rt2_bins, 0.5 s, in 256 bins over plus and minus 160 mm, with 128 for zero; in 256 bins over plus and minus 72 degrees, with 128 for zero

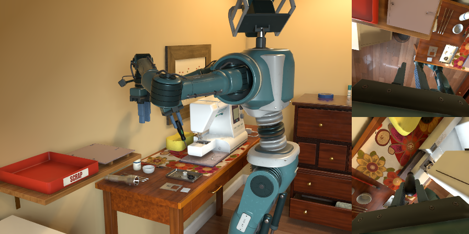R 509 -185 950, -28 -18 -94, -53 -79 31, 25. L 357 329 1098, 0 0 -100, -1 -100 0, 23. Base. Camera -393 1389 1382, 49 -85 -21, -87 -50 -2

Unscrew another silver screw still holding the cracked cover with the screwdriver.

0 128 129 128 160 130 226 254 128 128 128 128 128 128 201 128 128 128
